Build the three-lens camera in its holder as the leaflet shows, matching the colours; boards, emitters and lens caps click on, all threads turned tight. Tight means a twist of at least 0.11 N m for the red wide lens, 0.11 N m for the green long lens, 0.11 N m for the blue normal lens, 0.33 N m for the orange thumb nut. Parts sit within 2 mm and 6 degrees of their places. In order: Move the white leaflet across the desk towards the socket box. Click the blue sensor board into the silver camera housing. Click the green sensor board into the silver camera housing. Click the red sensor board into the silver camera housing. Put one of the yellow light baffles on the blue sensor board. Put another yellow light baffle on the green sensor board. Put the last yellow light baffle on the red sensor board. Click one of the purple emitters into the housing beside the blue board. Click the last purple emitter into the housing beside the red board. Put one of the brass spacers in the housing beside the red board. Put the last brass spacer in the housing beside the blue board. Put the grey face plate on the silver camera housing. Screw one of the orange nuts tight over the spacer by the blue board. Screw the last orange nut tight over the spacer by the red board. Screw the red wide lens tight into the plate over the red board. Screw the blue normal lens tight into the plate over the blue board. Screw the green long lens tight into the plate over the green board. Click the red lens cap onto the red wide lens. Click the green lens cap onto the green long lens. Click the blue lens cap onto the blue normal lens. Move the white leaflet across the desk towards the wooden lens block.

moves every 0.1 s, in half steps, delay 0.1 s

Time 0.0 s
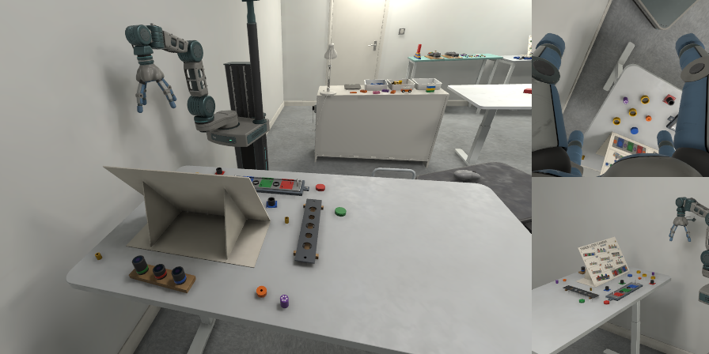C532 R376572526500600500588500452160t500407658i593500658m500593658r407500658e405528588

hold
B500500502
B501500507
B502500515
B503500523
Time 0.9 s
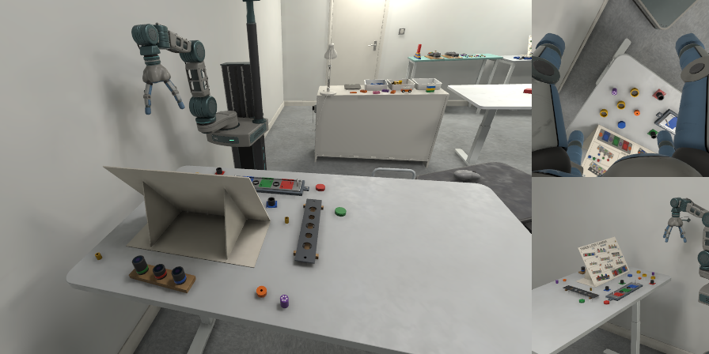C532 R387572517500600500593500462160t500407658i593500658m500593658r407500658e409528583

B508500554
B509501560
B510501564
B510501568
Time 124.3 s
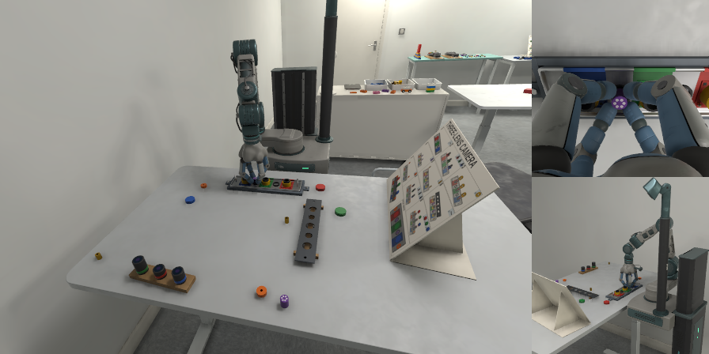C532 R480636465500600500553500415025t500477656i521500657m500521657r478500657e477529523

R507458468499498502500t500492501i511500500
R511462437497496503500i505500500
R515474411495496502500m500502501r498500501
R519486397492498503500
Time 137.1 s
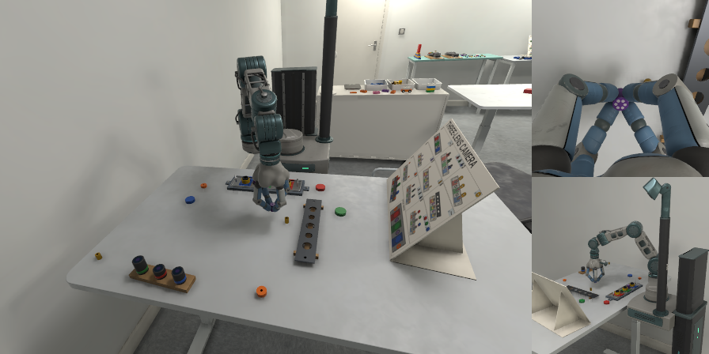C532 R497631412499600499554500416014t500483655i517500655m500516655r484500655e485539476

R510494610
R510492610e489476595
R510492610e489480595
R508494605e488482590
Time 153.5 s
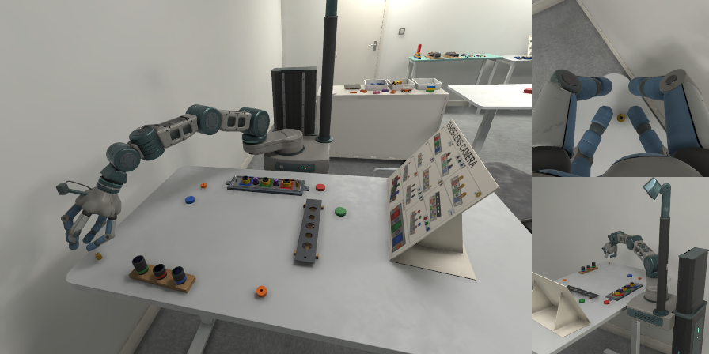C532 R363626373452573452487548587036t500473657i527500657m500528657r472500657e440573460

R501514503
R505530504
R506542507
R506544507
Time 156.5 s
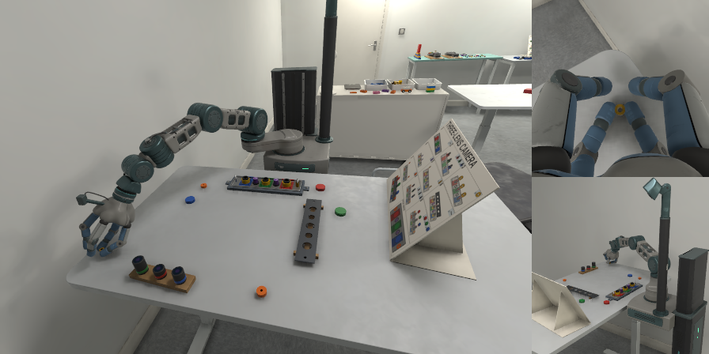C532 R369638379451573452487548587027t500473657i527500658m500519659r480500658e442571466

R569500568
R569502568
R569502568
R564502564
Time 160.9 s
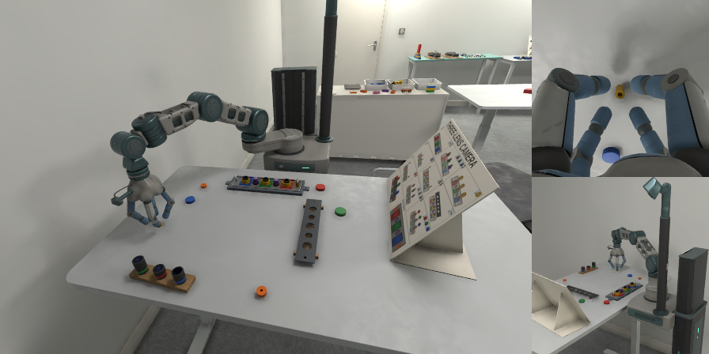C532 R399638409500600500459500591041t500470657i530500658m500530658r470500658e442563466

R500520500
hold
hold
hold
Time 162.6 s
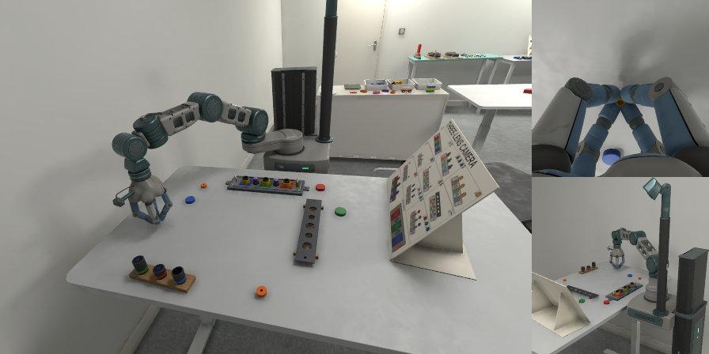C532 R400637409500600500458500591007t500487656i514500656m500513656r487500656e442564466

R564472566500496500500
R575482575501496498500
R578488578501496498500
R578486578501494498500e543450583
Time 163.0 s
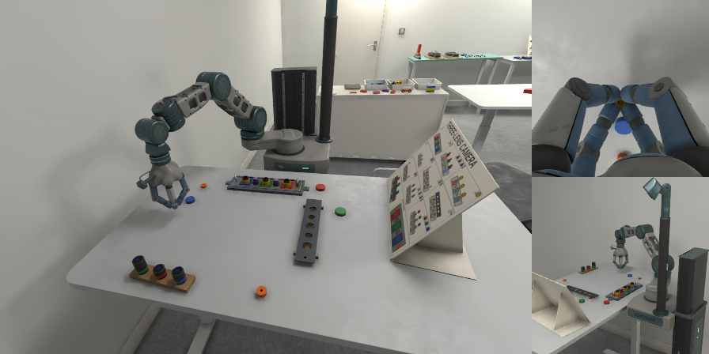C532 R414632424500600500455500590007t500487656i513500656m500513656r487500656e450550481

R578486578e542458581
R578488578501496498500
R579488576501494498500
R579488576
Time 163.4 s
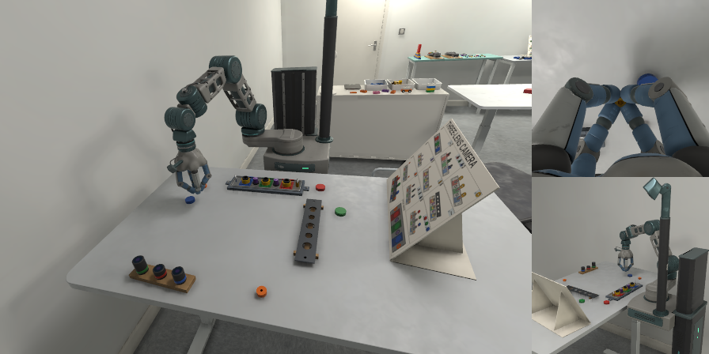C532 R432629442499600499452500588007t500487656i513500656m500513656r487500656e462537503

R578488578501496498500
R576488577501494498500
R574488572
R568490565503496497500
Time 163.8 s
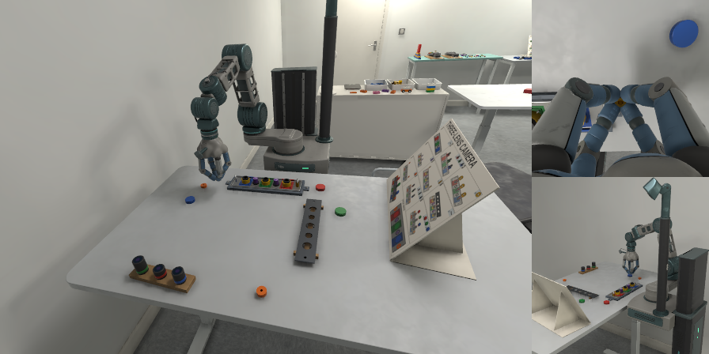C532 R448626459499600499449501586007t500487656i513500656m500513656r487500656e471531521

R555492555503496497500
R542492544
R530494528501498498500
R519496517
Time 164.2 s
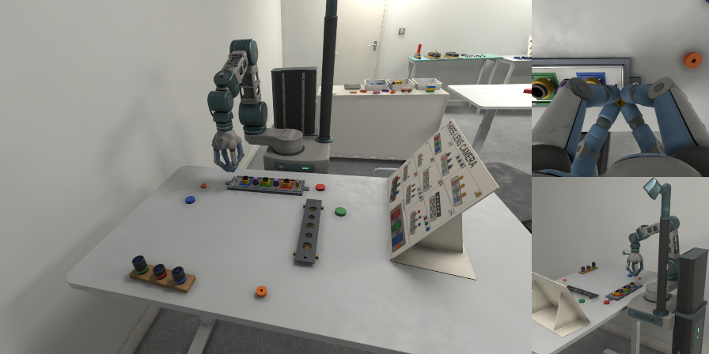C532 R458625468500600499447500585007t500487656i513500656m500513656r487500656e476529531

R510500508
hold
hold
hold
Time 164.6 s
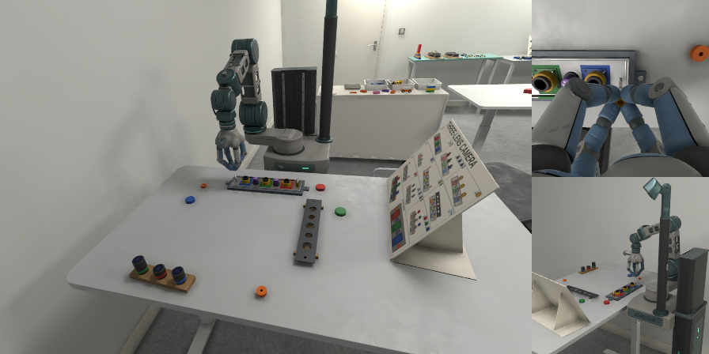C532 R459625469500600500447500585007t500487656i513500656m500513656r487500656e476528532

hold
R500512500
R500524500
R500526500
R500522500
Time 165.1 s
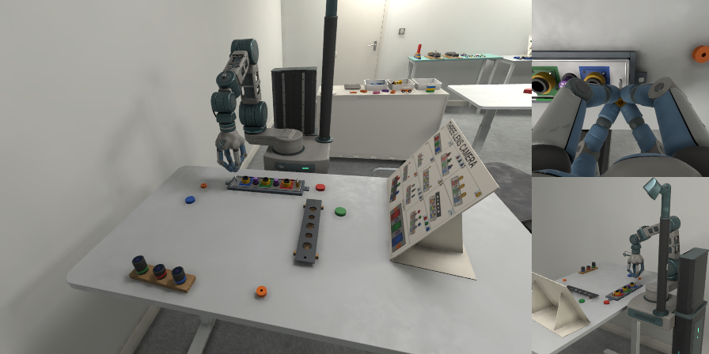C532 R459628470501600500447500585007t500487656i513500656m500513656r487500656e476529530

R500516500
R500512500
hold
hold
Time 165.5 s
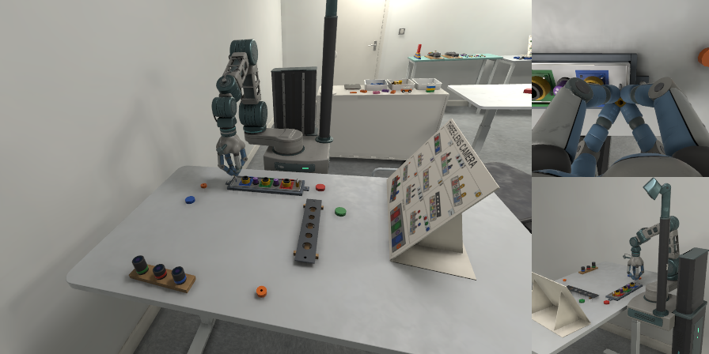C532 R459631469501600500447500585007t500487656i513500656m500513656r487500656e475529529

hold
R500512500
R500524500
R501530498
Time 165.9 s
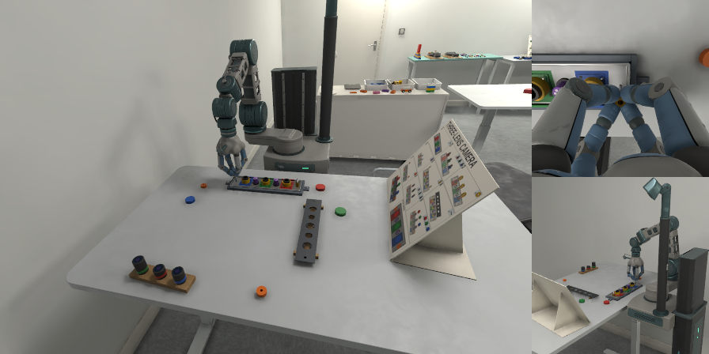C532 R459632470501600500447500585007t500487656i513500656m500513656r487500656e475529529

R500528500
R500520500
R500514500
hold
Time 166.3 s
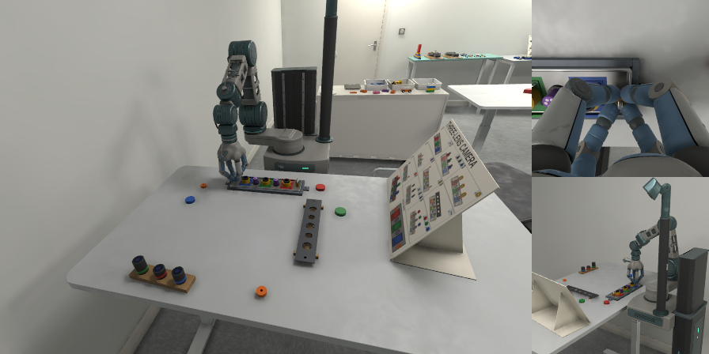C532 R459638469501600500447500585007t500487656i513500656m500513656r487500656e474530525

hold
R500502500t500508496i489499494m500488494r511499494
R500500500t500503499i496500498m500496498r504500498
R500498500t500499500i501500500m500501500r499500500
R500494500t500497500i503500500m500503500r497500500
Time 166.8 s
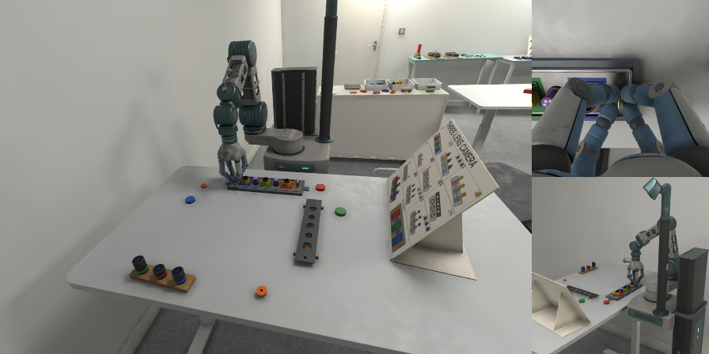C532 R459638469500600500447500585009t500486657i514500656m500514656r486500656e474530525

R500482500t500495500i505500500m500505500r495500500
R501464498t500482500i518500500m500518500r482500500
R512448488500492500500t500472501i528500501m500528501r472500501
R524440473500484500500t500465501i536500501m500536501r464500501
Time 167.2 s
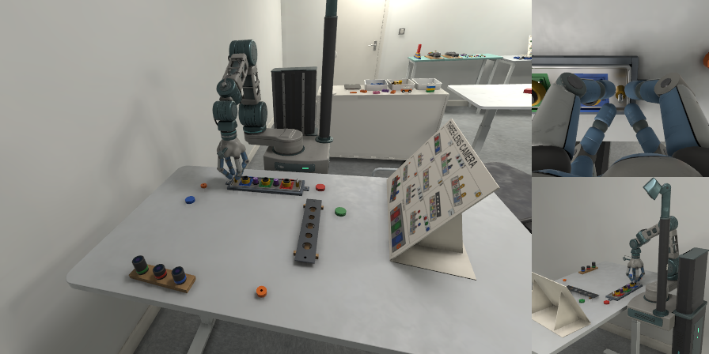C532 R460631469500600500445501584043t500468657i530500657m500530657r470500657e475529529

R544454451502470501500
R560474434502460501500
R569490423500454500500
R571496423500454500500
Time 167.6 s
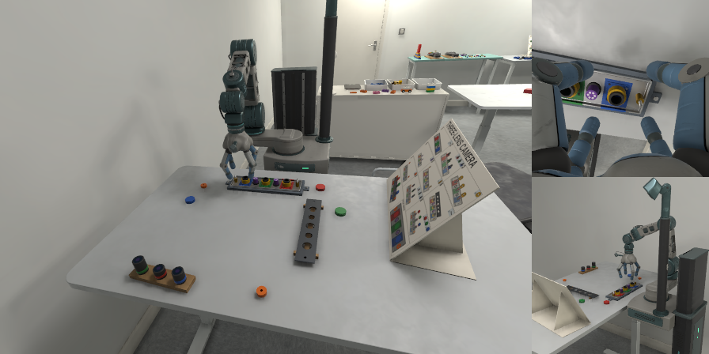C532 R469624458500600500428500569092t500444658i555500657m500555658r445500658e476529525

R571500423500454500500e510514428
R569500423501454498500
R570500425501454498500
R569500423498452499500
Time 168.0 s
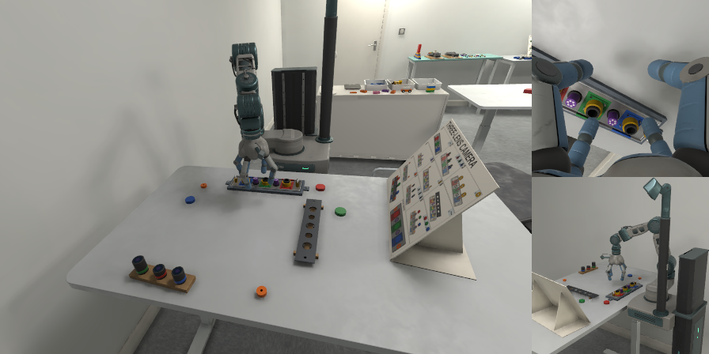C532 R487624440500600501407500537094t500444658i557500657m500556658r444500657e478532505

R569502423498452499500
R569500423498454499500
R569500423498454499500
R571500423498454499500
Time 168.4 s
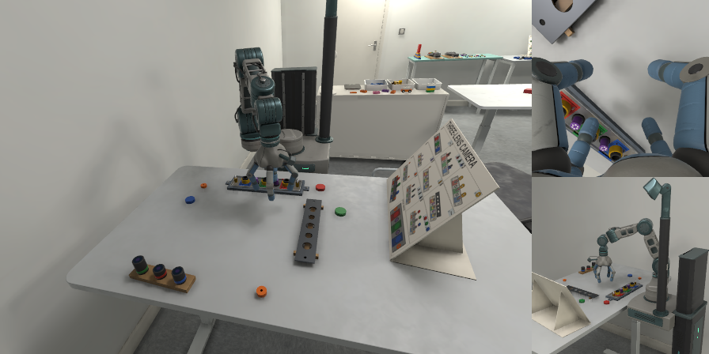C532 R502624423500600501400500502094t500444658i557500657m500556658r444500657e484535488

R570500425498454499500
R568500425500454500500
R564502429498458499500e537530431
R559502436498462499500e535530441
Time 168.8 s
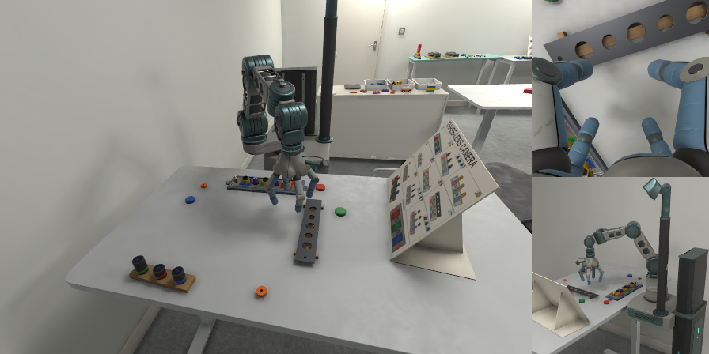C532 R516624407500600501405501469094t500444658i557500657m500556658r444500657e492541472

R547500450497468501500e533524453
R537500459497476501500
R525500471498484499500
R515500485498490499500
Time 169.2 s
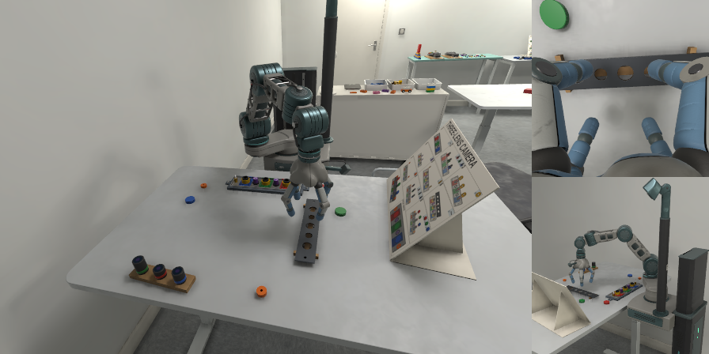C532 R524624398500600501412500452094t500444658i557500657m500556658r444500657e497544465

R507500494
hold
R500498500500500500500
hold
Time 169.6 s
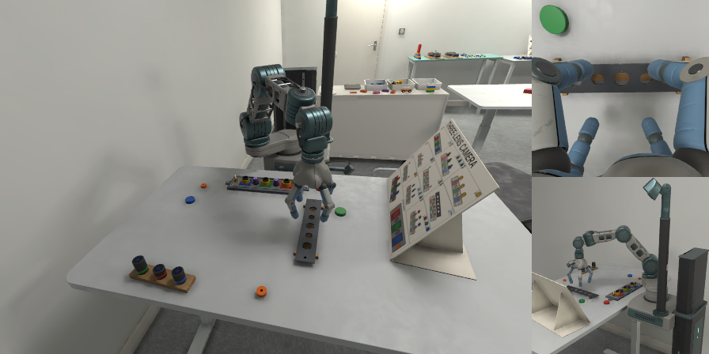C532 R526624397500600500414500449094t500444658i557500657m500556658r444500657e499545463

hold
hold
R498516499
R499534497
R499552497500498500500
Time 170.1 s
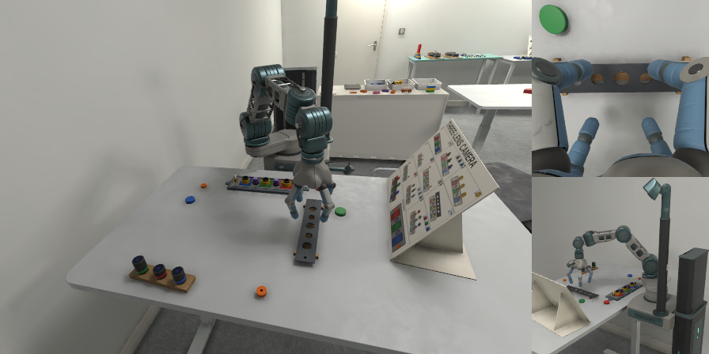C532 R525625397500600500414500449094t500444658i557500657m500556658r444500657e499545462

R501560498
R501558498500498500500
R499548497
R498532499
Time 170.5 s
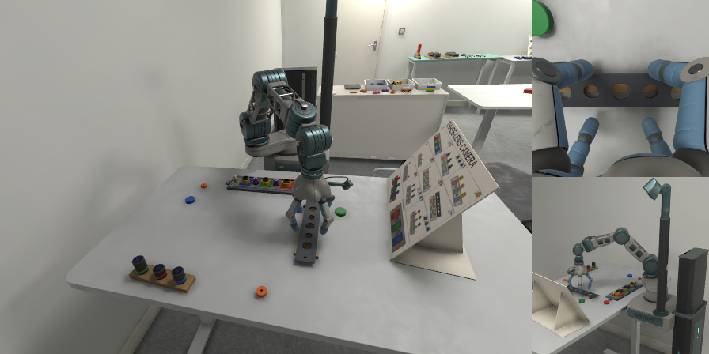C532 R526638396500600501415500448094t500444658i557500657m500556658r444500657e500550459

R499518502
R499508502
hold
hold
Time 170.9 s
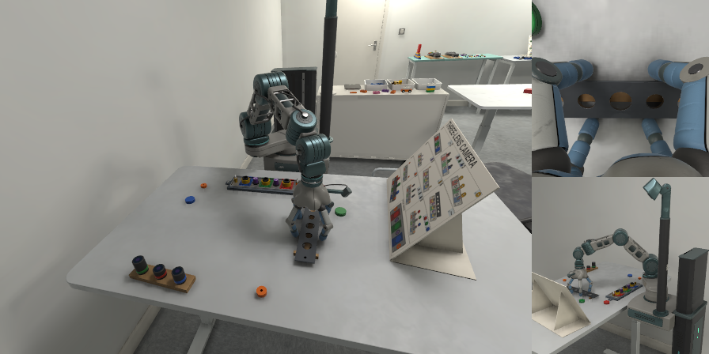C532 R525642397500600500415500448094t500444658i557500657m500556658r444500657e500550458

R500500500
Rt500506500i494500500m500494500r506500500
Rt500502500i497500500m500497500r503500500
Rt500505499i492500499m500492499r508500499
Rt500505500i495500500m500495500r505500500
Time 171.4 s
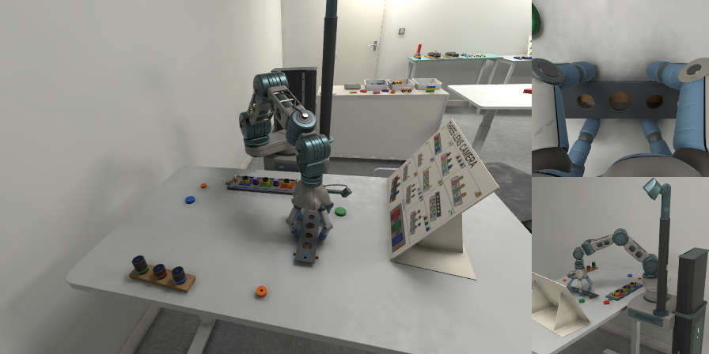C532 R525642396500600500415500448087t500447658i553500657m500553658r447500658e500550458

Rt500505500i495500500m500495500r505500500
Rt500501500i500500501m500499500r500500501
Rt500503499i495500499m500495499r505500499
Rt500506498i490500498m500490498r511500498
Rt500508498i486500497m500486497r514500497
R500494500i488500498
R500490500
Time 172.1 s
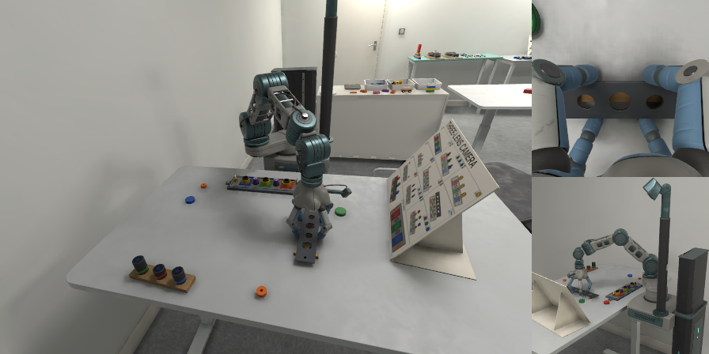C532 R525642396500600500415500448078t500452657i548500657m500549657r452500657e500550458

R500488500m500488498
R500492500
R501494498
hold
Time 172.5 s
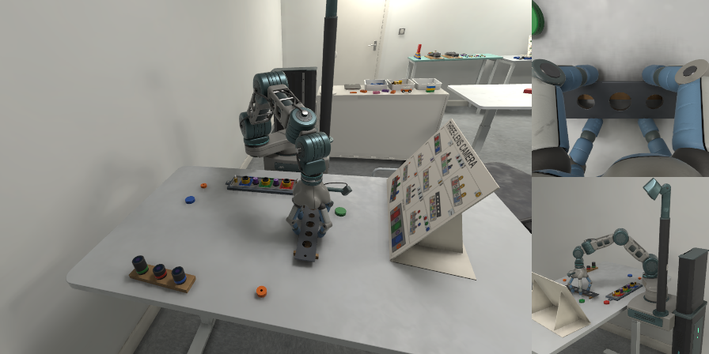C532 R525640396500600500415500448077t500452657i548500657m500548657r452500657e500550459

R500498500
hold
R499496502
R499480502500498500500
R496464509500494500500
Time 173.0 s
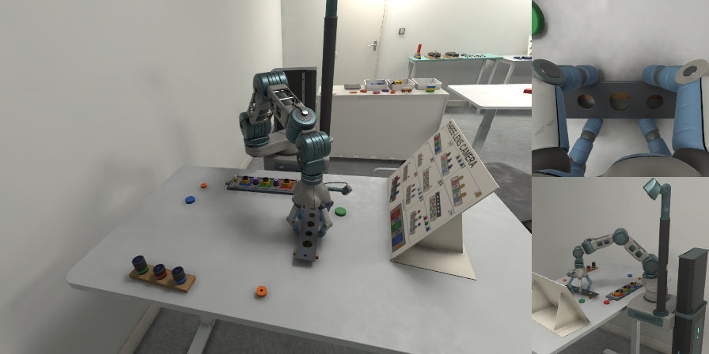C532 R525640396500600500415500448077t500452657i548500657m500548657r452500657e500549459

R481464535500476500500e479482541
R463472567500454500500
R452476588500442500500
R450478594500436500500
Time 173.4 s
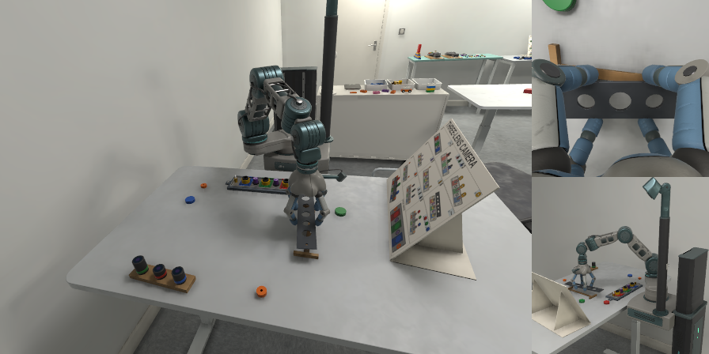C532 R520633406500600500429500429077t500452657i548500657m500548657r452500657e494543472

R450478594502434501500
R447478595502434501500
R449480596502434501500
R449480596502434501500
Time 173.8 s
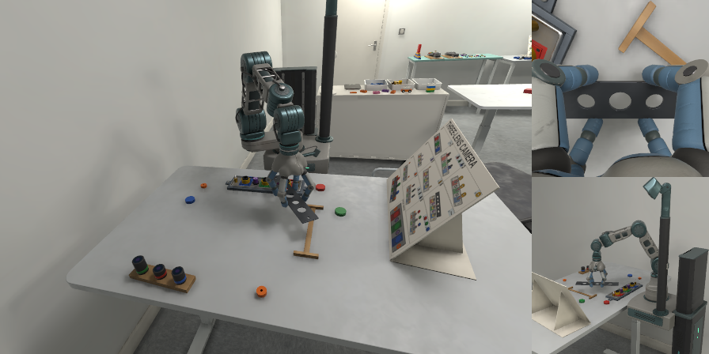C532 R510629424500600499465499406077t500452657i548500657m500548657r452500657e488536487

R448482598504434502500
R448486598504434502500
R453498593502438501500
R456508584502442501500
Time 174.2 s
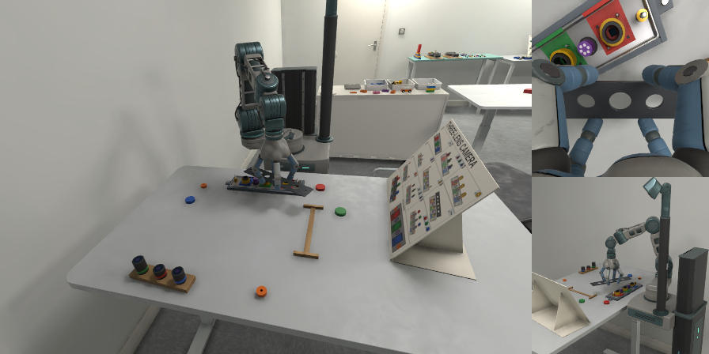C532 R499625444500600499514499401077t500452657i548500657m500548657r452500657e481530508

R464516570502452501500
R474520552502464501500
R484516534502478501500
R491508522502488501500
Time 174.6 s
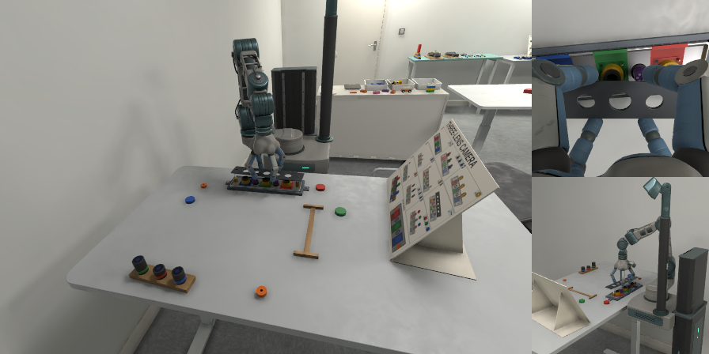C532 R491629459500600499548499412077t500452657i548500657m500548657r452500657e478528521

R496504509502494501500
hold
R500500500
hold
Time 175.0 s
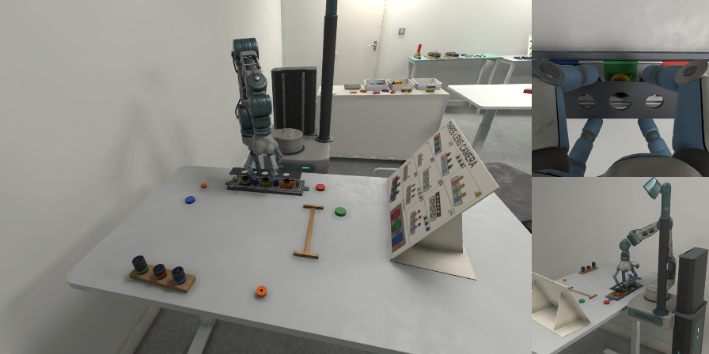C532 R490630462499600500553500416077t500452657i548500657m500548657r452500657e477528523

hold
hold
R500508500
R498516499
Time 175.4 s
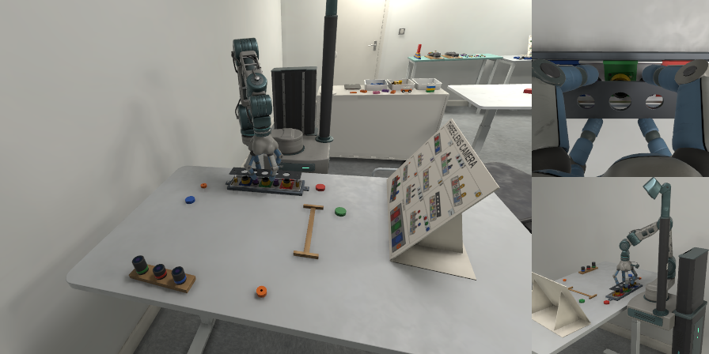C532 R490630462499600500553500415077t500452657i548500657m500548657r452500657e477528523

R499518497
R501516498e505508493
R502512501
R499506502
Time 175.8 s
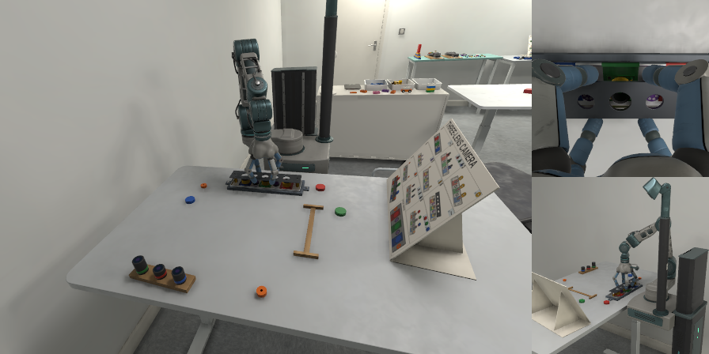C532 R490634462499600500553501415077t500452657i548500657m500548657r452500657e478528521

R500504500
hold
hold
R500498500
hold
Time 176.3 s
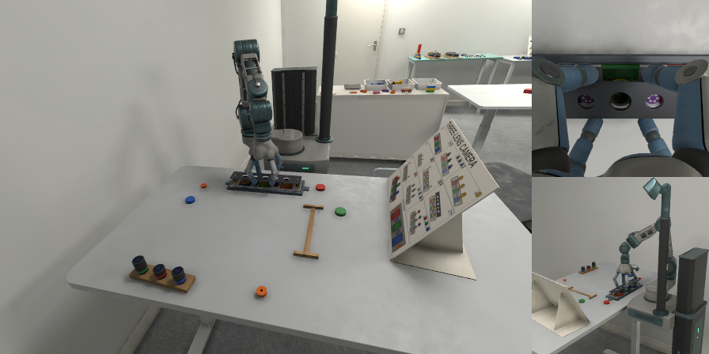C532 R490635462499600500553500415077t500452657i548500657m500548657r452500657e478529521

R500506500
R500514500
R500514500
R500510500
hold
